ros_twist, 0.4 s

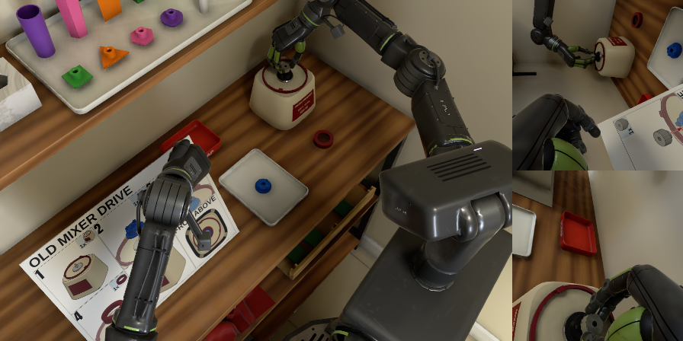R 589 -426 166, 1 1 -100, 57 82 1, 17, tips 15 31 124, 24 62 125, 7 63 125, -10 42 56, -22 42 51. L 516 61 305, 68 -8 -72, 11 99 0, 31, tips 15 -15 124, 15 -78 125, 6 -44 74, -10 -40 66, -21 -39 60. Base. Camera 65 409 1144, 33 -44 -84, -79 -61 1

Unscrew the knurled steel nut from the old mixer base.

right_twist: {linear: {x: -0.002, y: -0.001, z: 0.002}, angular: {x: 0.01, y: 0.00, z: -1.24}}
right_gripper: {position: 0.026}
right_thumb: {thumb_x: 0.002, thumb_y: -0.043, thumb_z: 0.008}
right_index: {index_x: 0.004, index_y: 0.027, index_z: 0.005}
right_middle: {middle_x: 0.002, middle_y: 0.027, middle_z: 0.005}
right_ring: {ring_x: 0.000, ring_y: 0.000, ring_z: 0.000}
right_little: {little_x: 0.000, little_y: 0.000, little_z: 0.000}
left_twist: {linear: {x: -0.001, y: -0.001, z: 0.000}, angular: {x: 0.00, y: 0.00, z: 0.00}}
left_gripper: {position: 0.031}
left_thumb: {thumb_x: 0.000, thumb_y: 0.000, thumb_z: 0.000}
left_index: {index_x: 0.000, index_y: 0.000, index_z: 0.000}
left_middle: {middle_x: 0.000, middle_y: 0.000, middle_z: 0.000}
left_ring: {ring_x: 0.000, ring_y: 0.000, ring_z: 0.000}
left_little: {little_x: 0.000, little_y: 0.000, little_z: 0.000}
cmd_vel: {linear: {x: 0.000, y: 0.000}, angular: {z: 0.000}}
